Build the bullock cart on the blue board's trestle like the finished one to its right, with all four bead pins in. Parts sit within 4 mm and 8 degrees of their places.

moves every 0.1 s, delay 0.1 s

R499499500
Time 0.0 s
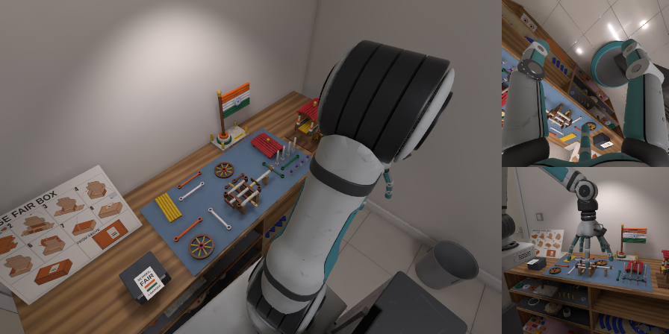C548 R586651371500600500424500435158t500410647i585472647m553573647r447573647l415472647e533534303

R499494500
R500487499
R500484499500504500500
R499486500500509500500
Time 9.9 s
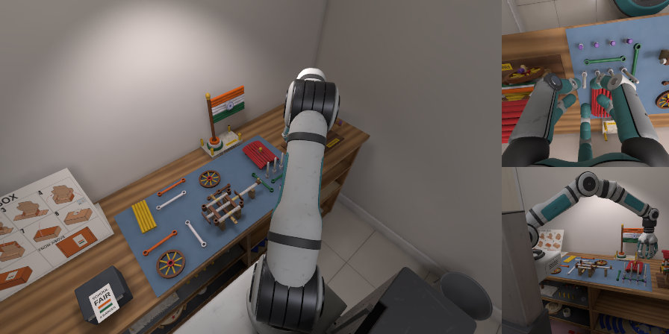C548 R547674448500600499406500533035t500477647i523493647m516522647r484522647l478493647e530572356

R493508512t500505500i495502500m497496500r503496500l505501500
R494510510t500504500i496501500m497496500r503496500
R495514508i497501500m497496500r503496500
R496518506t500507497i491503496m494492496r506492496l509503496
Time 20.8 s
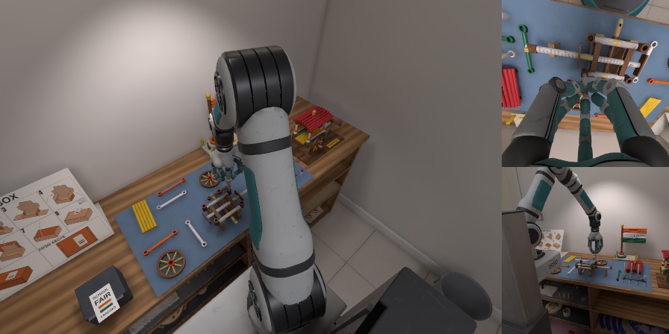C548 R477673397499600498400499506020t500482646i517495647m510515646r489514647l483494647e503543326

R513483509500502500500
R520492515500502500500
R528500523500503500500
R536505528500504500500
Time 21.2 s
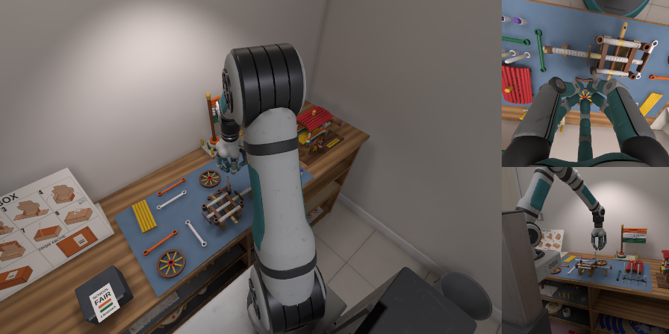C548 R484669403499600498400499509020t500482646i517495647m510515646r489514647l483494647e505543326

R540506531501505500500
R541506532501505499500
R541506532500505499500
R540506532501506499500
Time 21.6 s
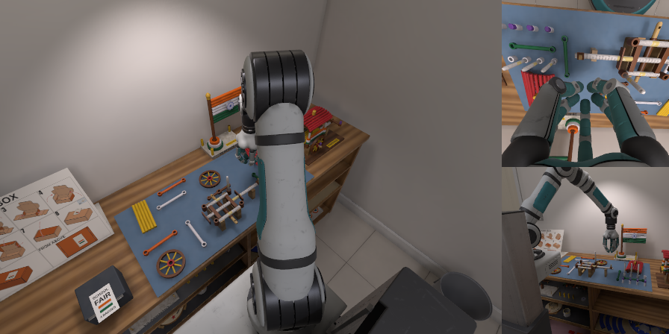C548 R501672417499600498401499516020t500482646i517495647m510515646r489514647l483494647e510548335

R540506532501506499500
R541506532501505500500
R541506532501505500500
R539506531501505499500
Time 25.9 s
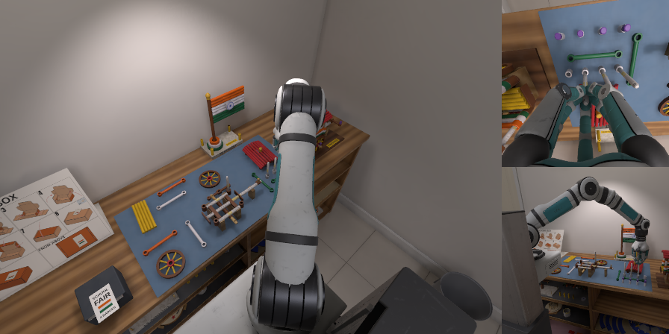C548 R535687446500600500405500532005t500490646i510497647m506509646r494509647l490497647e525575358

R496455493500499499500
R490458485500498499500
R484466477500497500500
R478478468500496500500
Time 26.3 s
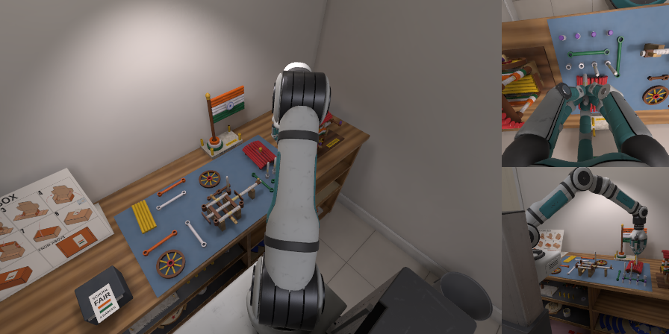C548 R532669441501600500405500530005t500490646i510497647m506509646r494509647l490497647e524564351

R473487461500496500500
R470494457499495500500
R470497455499495500500
R469499455500495501500
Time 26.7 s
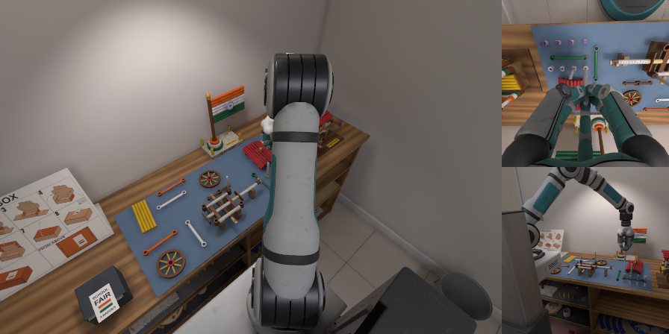C548 R518664422501600500403501523005t500490646i510497647m506509646r494509647l490497647e517548335

R469499455500495501500
R470499455499495500500
R470499456499495500500
R469499456500495500500
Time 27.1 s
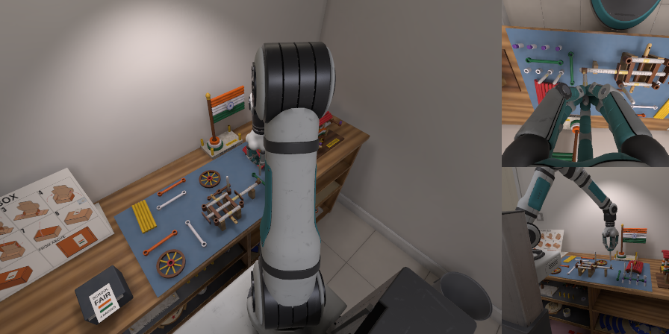C548 R507664405501600500401501516005t500490646i510497647m506509646r494509647l490497647e514541325

R470499457500495501500t500508495i486504491r509488491l514506490
R474500461499495501500
R479502467499496500500
R485509477
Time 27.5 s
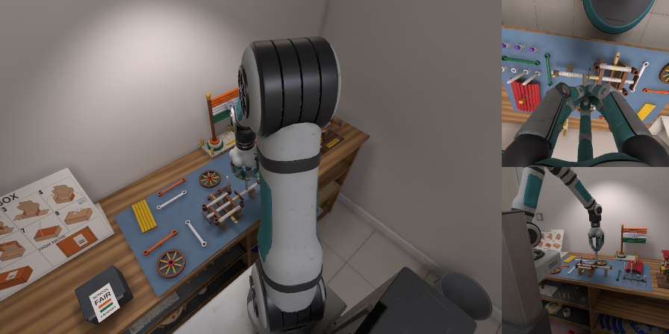C548 R494665387501600501400500508005t500490646i509497647m506509646r494509647l490497647e511536313

R491516485499498501500
R496518493
R499516498500500500500
R500509500
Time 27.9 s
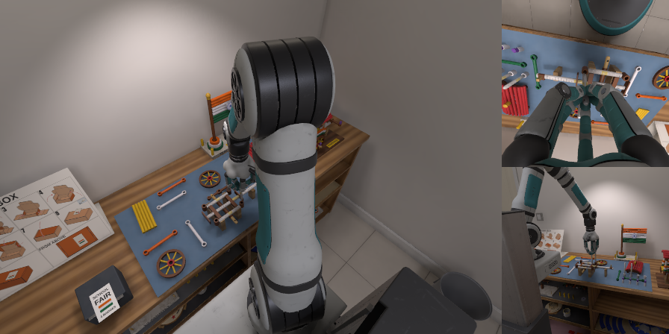C548 R490671381500600500400500506005t500490646i509497647m506509646r494509647l490497647e509536312

R501502500
hold
hold
hold
hold
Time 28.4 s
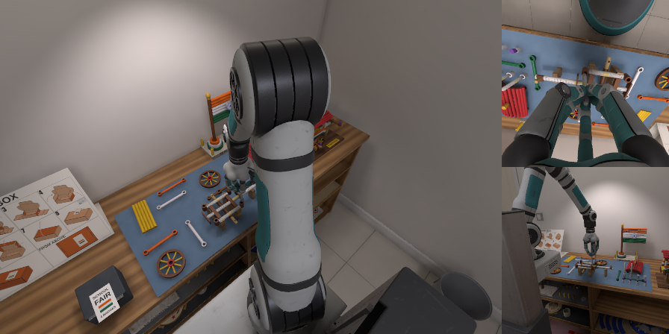C548 R490673382500600500400500506005t500490646i509497647m507509646r494509647l490497647e509537314

hold
R501500500
R502500500
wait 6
R500500500499500502500
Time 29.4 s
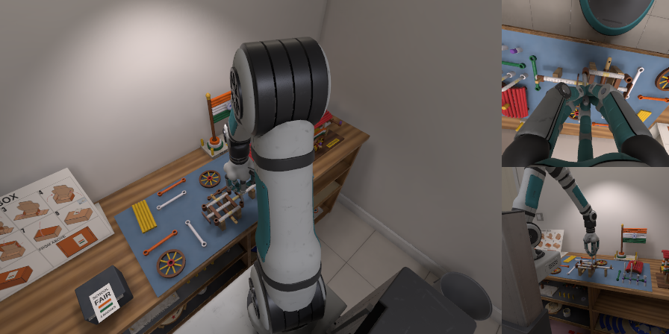C548 R491673382500600500400500506005t500490646i509497647m507509646r494509647l490497647e509537314

R500501500498500504500
R501502500498500503500m491490492
R502503500
R501504500
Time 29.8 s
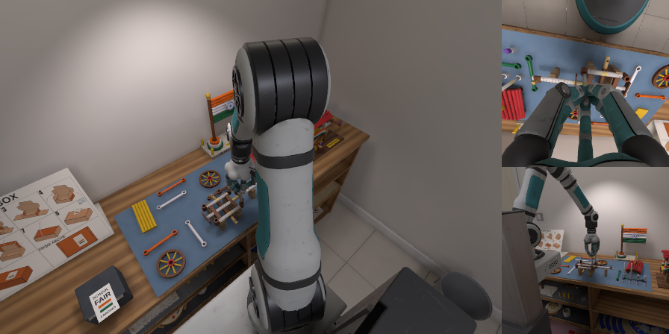C548 R491674382497600498400497507005t500490646i509497647m506509646r494509647l490497647e509537315

R500505499
R500505499
R501505499
hold
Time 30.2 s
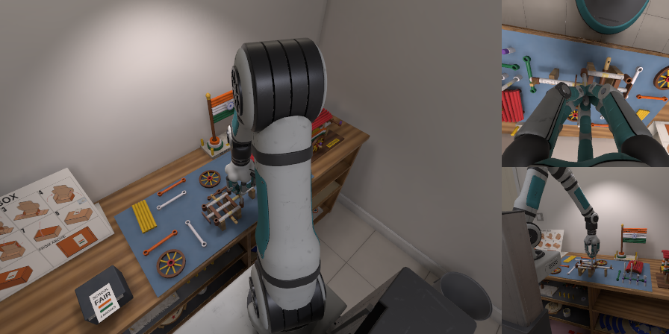C548 R491677382497600498400497506005t500490646i509497647m506509646r494509647l490497647e509538317

hold
hold
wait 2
R501504499
R501509499t500506497i490503494m493492494r507490493l511504493
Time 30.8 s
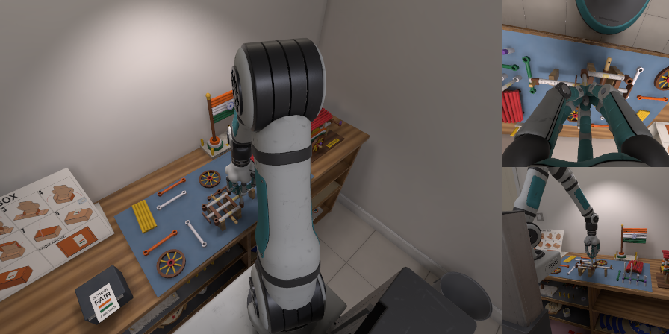C548 R491677382497600498400497506005t500490646i509497647m506509646r494509647l490497647e508538318

R500508500t500502499i496501498m498497498r502497498l504501498
Rt500499500i501500500m500501500r500501500l499500500
R501501499
Rm500501500r500500499
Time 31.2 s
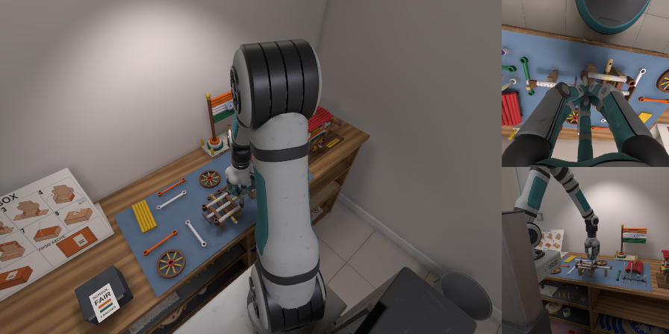C548 R491680382497600498400497507007t500489647i510496647m507510647r493510647l489497647e508539320

Rt500499499i501500499m500500499r500500499l499500499
Rt500497499i503499499m502502499r498502499l497499499
Rt500493500i507498500m504505500r496505500l494498500
Rt500495501i505498500m503504500r497504500l495498500
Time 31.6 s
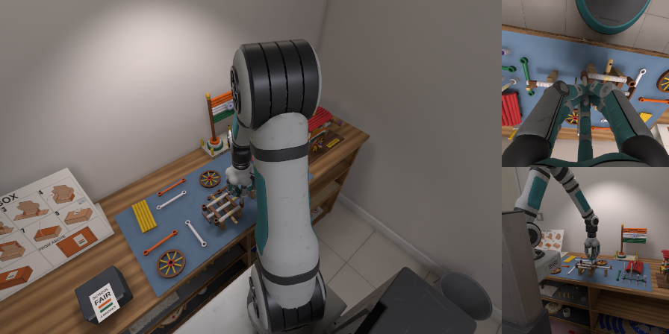C548 R491680382497600498400497506012t500486646i513496646m508511646r492511646l487496646e508539320

R500498500
R500491500
R501482500
R502476500
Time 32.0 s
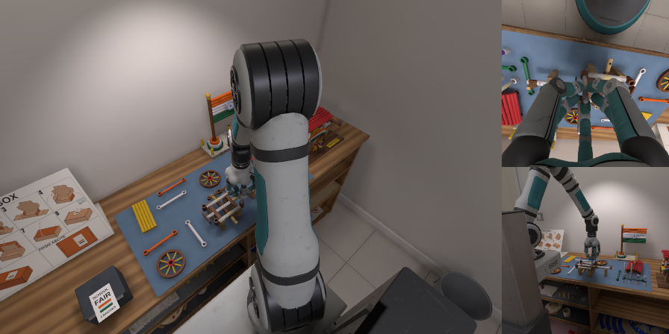C548 R491679382497600498400497507020t500482647i517494646m511515646r489515647l483495647e508539319

R503475503
R507482510
R511491517
R516500525
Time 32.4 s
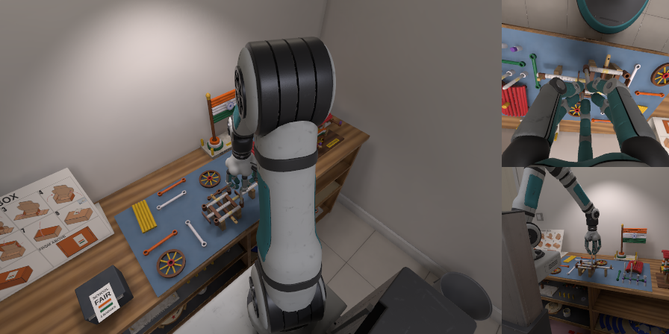C548 R492669384497600498400497506020t500482647i517494646m511515646r489515647l482494647e510536314

R520505533501500499500
R523507538
R524508540
R524508541501500499500
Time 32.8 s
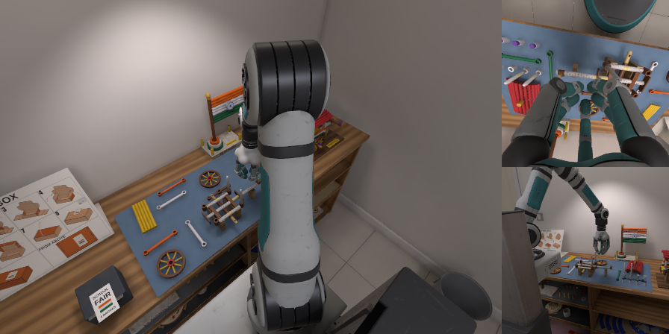C548 R501671400497600498400498507020t500482647i517494646m511515646r489515647l482494647e512543327

R524508541
R525507541501500499500
R524507540
R521508534502500499500
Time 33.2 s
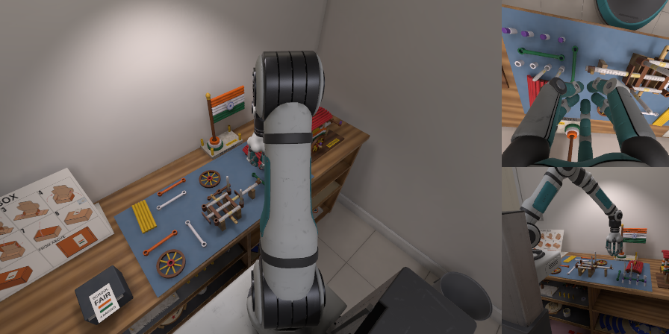C548 R510675417498600498400499506020t500482647i517494646m511515646r489515647l482494647e515550337

R517509527
R511513519
R507519511
R503519505
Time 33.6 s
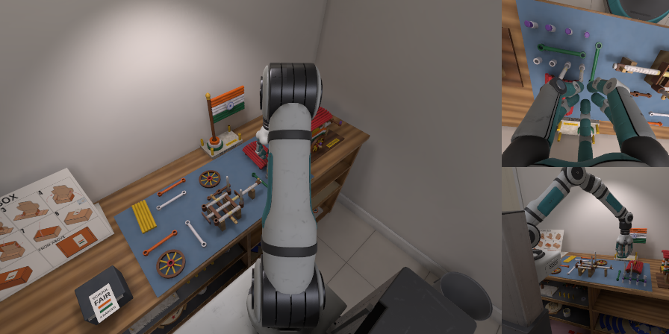C548 R517680430499600499400499506020t500482647i517494646m511515646r489515647l482494647e517558347

R501514501
R500507498
hold
hold
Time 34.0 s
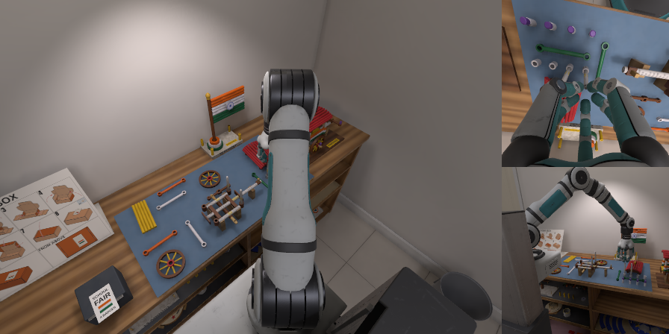C548 R518686431499600500400499506020t500482647i517494646m511515646r489515647l482494647e518562350

hold
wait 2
R499499498
hold
hold
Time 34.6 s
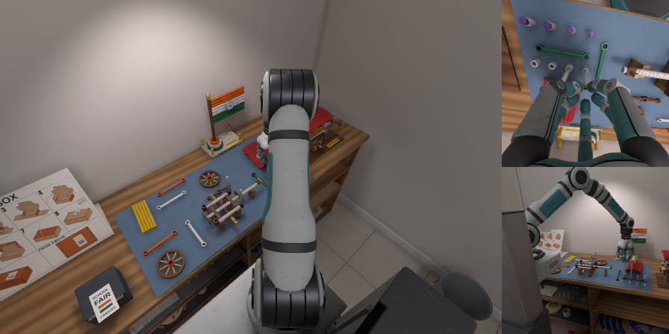C548 R518687431499600500400499506020t500482647i517494646m511515646r489515647l482494647e518562350

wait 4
R500508499
R501517499500500499500
R501520499
R500516499t500502500i499501500m499499500r501498500l502500500
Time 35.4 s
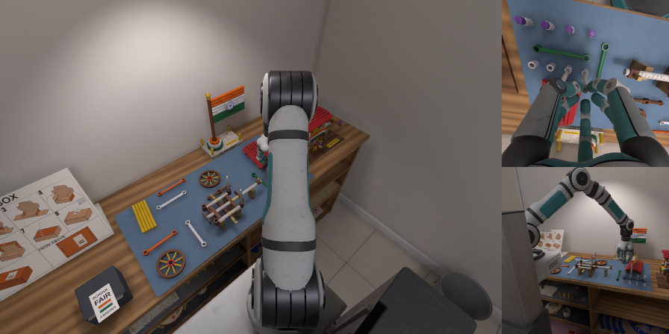C548 R518691431500600500400500506020t500482647i517494646m511515646r489515647l482494647e518564352

R500510499t500505500i496502500m498496500r503496500l505501500
R500503499t500505500r503496500
R500501498t500505500i495501500m497496500r503495500l505502500
Rt500505500i495501500m497496500r503495500l505502500
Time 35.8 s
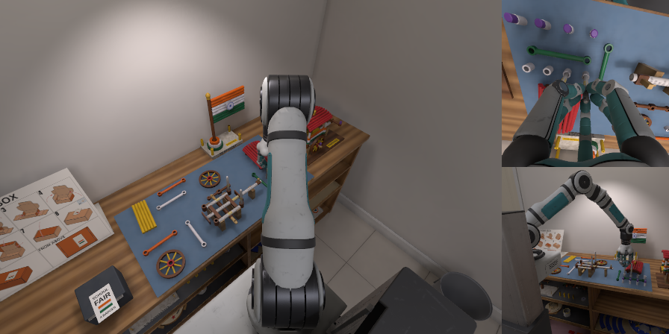C548 R518696431500600500400500506013t500486647i515496647m509512646r491512647l486495647e518567354

Rt500505500i495501500m497496500r504495500l505502500
R500499499t500501499i494502499m497496499r502498499l506502499
Ri499500499m500500499r501499498l508503501
Rt500505497i495502497m497496497r504494496l505502497
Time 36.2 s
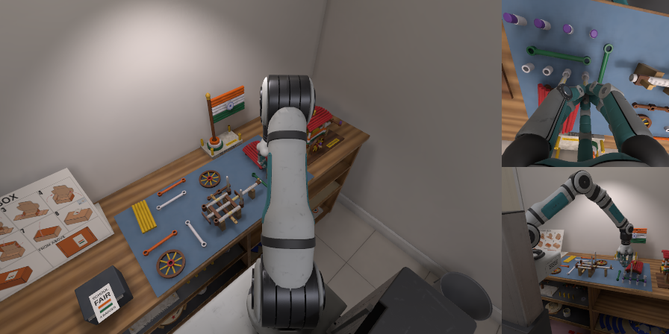C548 R518696431500600500400500506008t500489647i511496648m507510648r493509648l490497648e518567354

R500498499t500510496i490503494m494491494r508490494l511503492
R500490499t500513494i484505490m490487491r511486490l515504487
R500481499t500510495i486504492m491489493r509487492l513504491
R500474499m491489492r509487491l512504492
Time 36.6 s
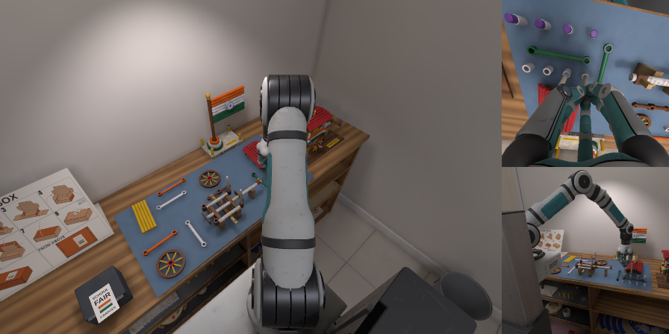C548 R518693431500600500400500506005t500491647i510497647m507509647r494509647l491497647e518565352

R500469499i486505492
R500461498t500510494m491488491
R500453498
R499449499t500511494i486505491r510486490
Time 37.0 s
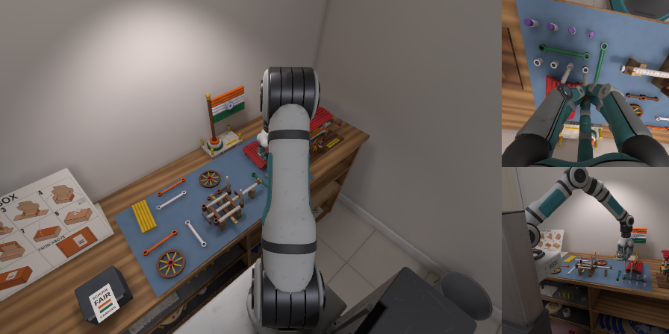C548 R518681431500600500400500506005t500491647i510497647m507509647r494508648l491497647e518560347

R498450498i485505490m490487490r511486489
R493454494500499500500t500511493
R487460488m491487491
R480469481500498500500
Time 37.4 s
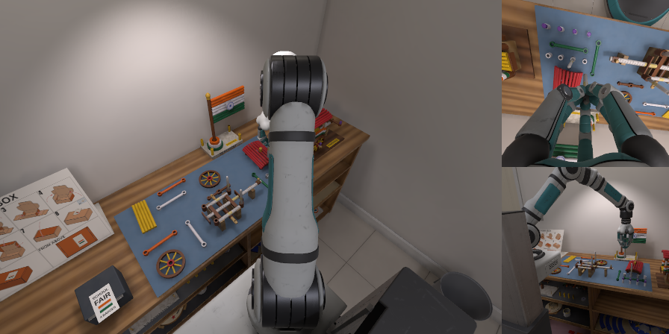C548 R517660430500600500400500506005t500491647i510497647m507509647r494508647l491497647e517551339

R473478476500496500500
R466488471499496500500r511485489l511504493
R462495468499496500500
R461499467500495500500
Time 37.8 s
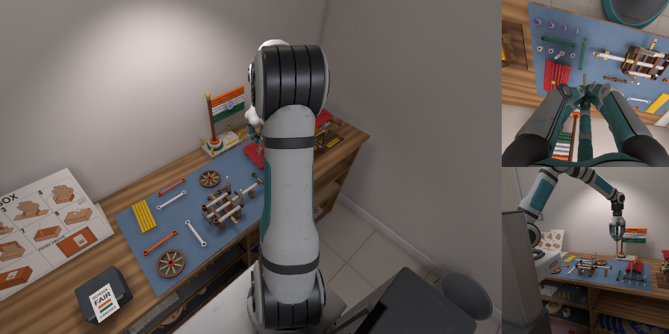C548 R505650420500600500400500501005t500491647i510496647m507509647r494508647l491497647e513543328

R461499467500495500500
R462499466500496500500
R462500467500496501500
R461500467499495501500
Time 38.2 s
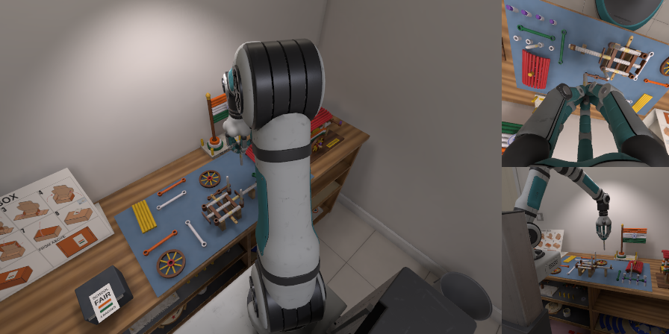C548 R488650406501600501400501494005t500490647i510496647m507509647r494508647l491497647e508538318

R461499467499495500500
R462499467500495500500
R463501467500495501500
R465507470499496501500t500512493m490487490r512485488
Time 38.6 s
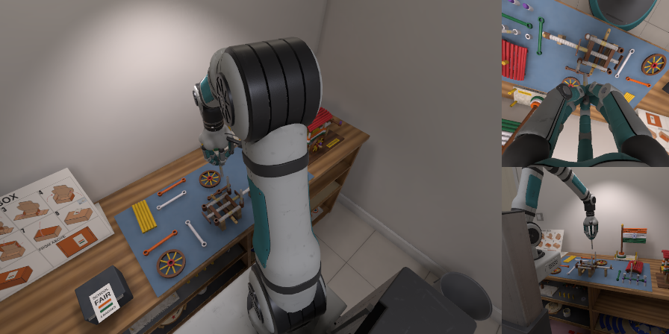C548 R471650391501600501401501487005t500490647i510497647m507509647r494508647l491497647e505536310

R470514474499497501500
R477524480500497501500
R484532485
R492535491
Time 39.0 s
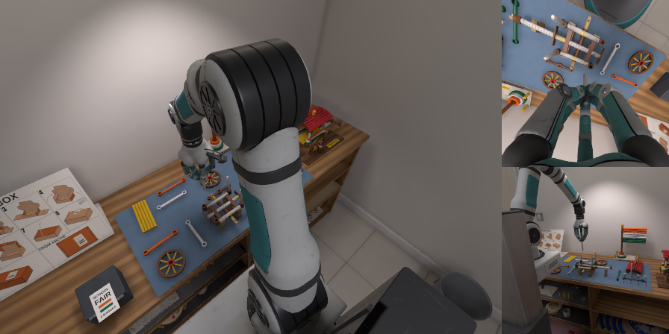C548 R456658379501600501402501481005t500491647i510497647m507509647r494508647l491497647e499536310

R498533497
R500527499500499500500
R501518499
R502508499
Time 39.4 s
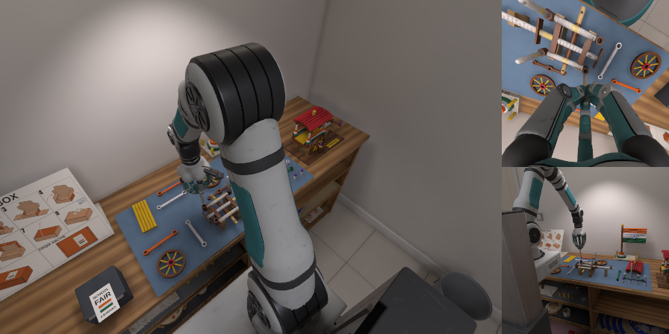C548 R454671377501600500402501481005t500491647i510496647m507509647r494508647l491497647e496539315

hold
R501499500t500513493i485506491r512484487
hold
hold
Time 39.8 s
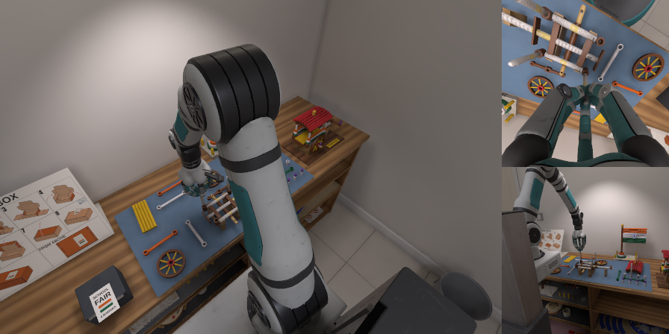C548 R454673377501600500402501480004t500491647i510497647m507509647r494508647l491497647e495540316

hold
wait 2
R502499500
hold
R502499500
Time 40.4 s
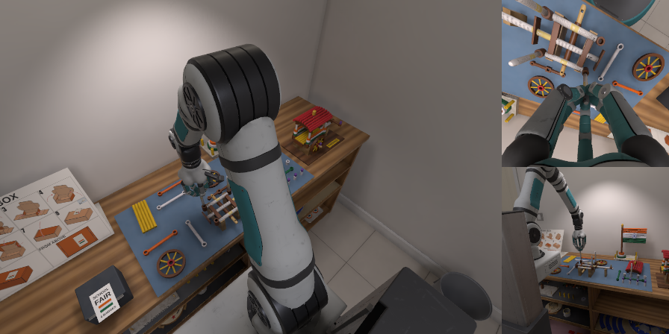C548 R455673377501600500402501480004t500491647i510497647m507509647r494508647l491497647e495540316

hold
hold
hold
R501500500
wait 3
R501501500499500501500
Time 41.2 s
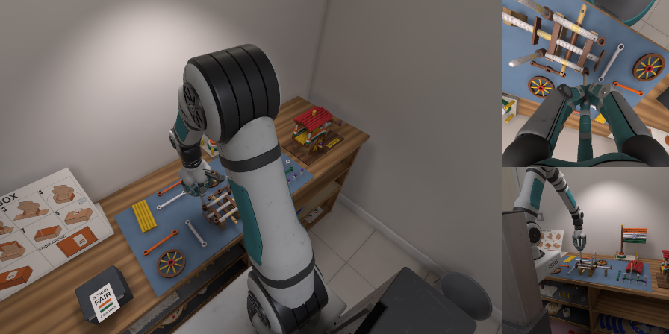C548 R455673377501600500402501480004t500491647i510497647m507509647r494508647l491497647e495540316

R501503501498500501500
R501504501498500501500
R501504500
R502505499
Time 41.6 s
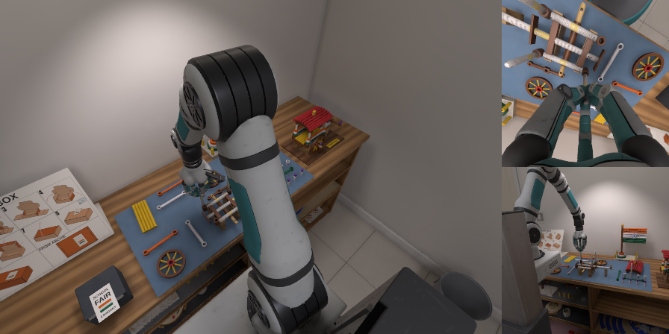C548 R454675378500600498402499480004t500491647i510497647m507509647r494508647l491497647e494541318

R502507498
hold
hold
hold
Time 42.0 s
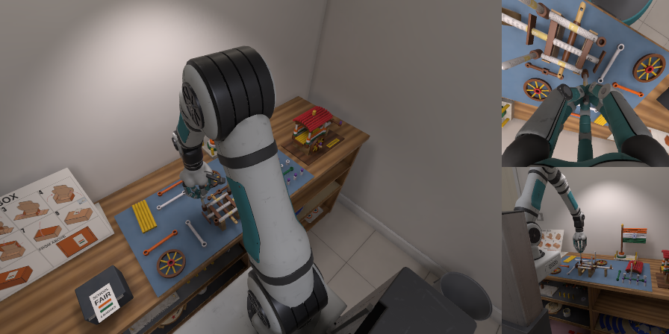C548 R455677377500600498402499480004t500491647i510497647m507509647r494508647l491497647e494542319

R501499500
hold
hold
hold
R501504499
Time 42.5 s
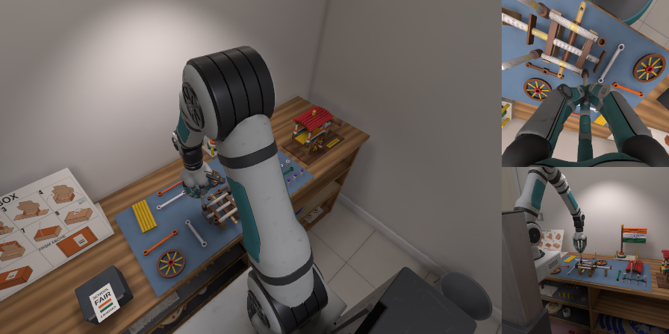C548 R455677378500600498402499480004t500491647i510497647m507509647r494508647l491497647e494542319

R501509499t499510494i489505493m493489493r510488491l508503495
R501507500t500503499i496502498m497496498r503496498l503501499
R501503500t500499500i501500500m500501500r499500500l499500500
hold
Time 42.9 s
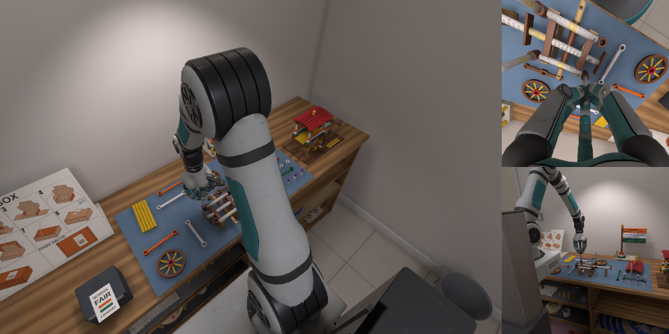C548 R455680378500600498402499480005t500490647i510496647m507509647r493508648l490497648e493543320

R501501499t500499499m500500499r500500499
Ri501500499m501500499r500501499l499500499
R501500500t500497499i503499499m502502499r499502499l497499499
Rt500493499i506498499m504506499r496506499l493498499
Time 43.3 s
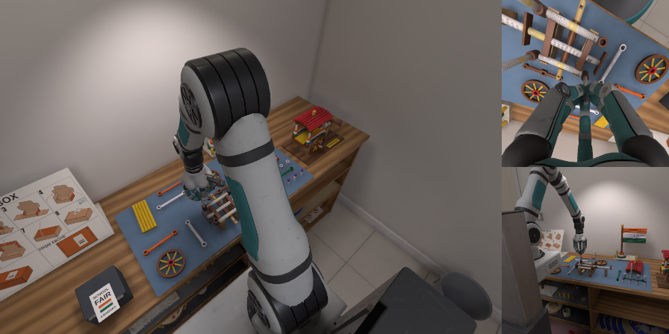C548 R455680378500600498402499480009t500488647i512496647m508511647r492509648l489497647e493543321

Rt500494500m504506500
Ri503499500m502503501r498504500l496498500
Rr500501500l499499500
Rm499499500
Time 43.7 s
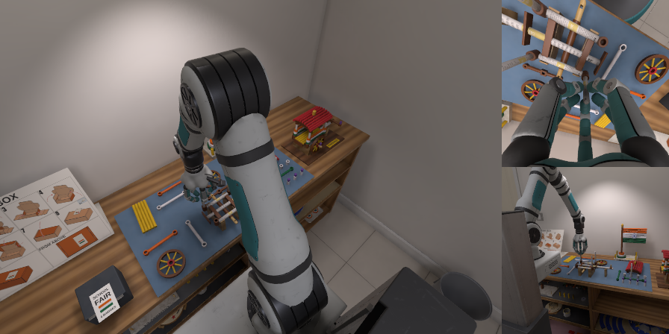C548 R455680378500600498402499480021t500482647i517494646m511516646r489515646l483495646e493543321

R501491500
R502482500
R503476500
R505474502500501500500
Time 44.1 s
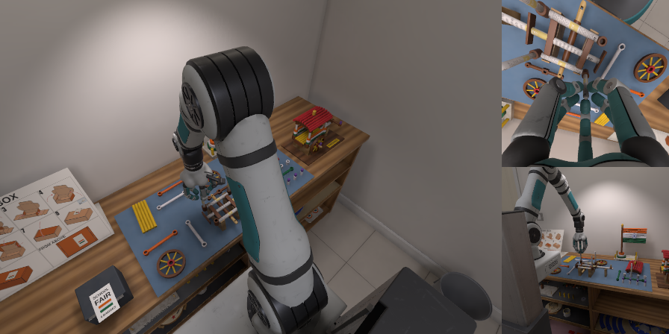C548 R455675378500600498402499480021t500482647i517494646m511515646r489515646l483494646e495541317

R511480508
R518489514500502500500
R526496521500503500500
R534500526500503500500
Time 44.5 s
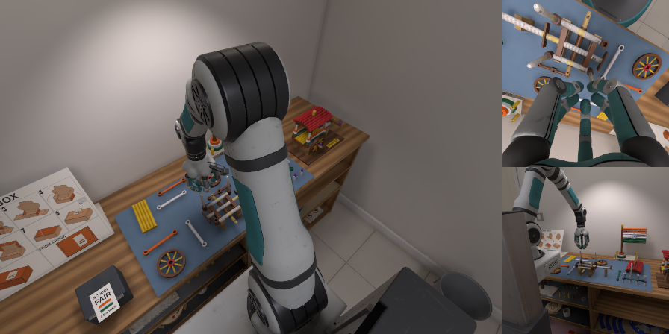C548 R459668381499600498402499482021t500482647i517494646m511515646r489515646l483494646e498539316

R538502530500504500500
R540503531500504499500
R541503532501504499500
R541503532501504500500
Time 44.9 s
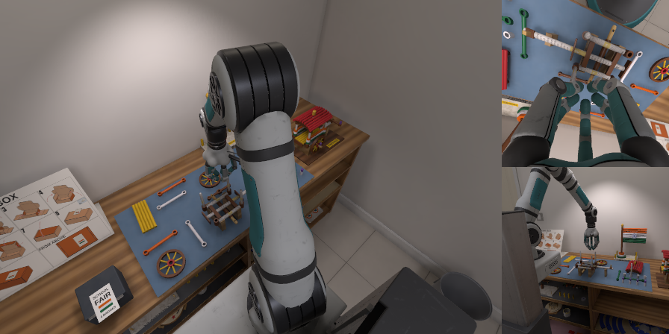C548 R477669396500600498401499488021t500482647i517494646m511515646r489515646l483494646e504542324

R540503531501504500500
R540503531501504499500
R540503531501504499500
R540503532501504500500
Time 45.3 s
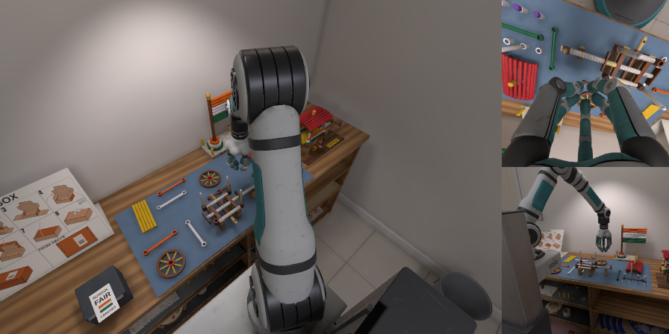C548 R494671411500600499400500495021t500482647i517494646m511515646r489515646l483494646e509547333

R540503532501504500500
R540502531501504500500
R539502531501504499500
R539503530500504499500
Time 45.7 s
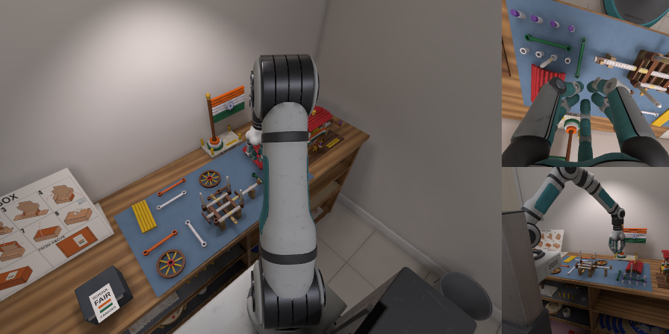C548 R509673424499600499400499500021t500482647i517494646m511515646r489515646l483494646e514552340

R534507526501504500500
R527511521501503500500
R518517514501502499500
R511523508
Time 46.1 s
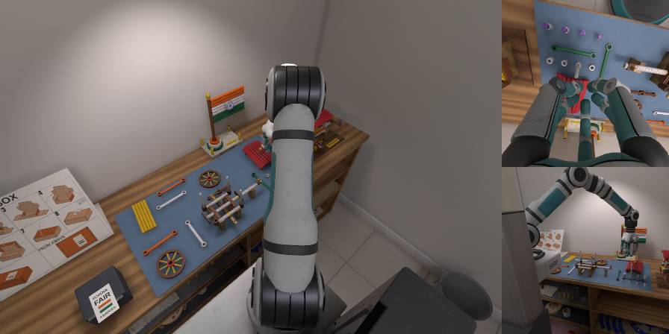C548 R524676436499600499400499506021t500482647i517494646m511515646r489515646l483494646e520561349

R505523503501501500500
R501518500
R500509498
hold
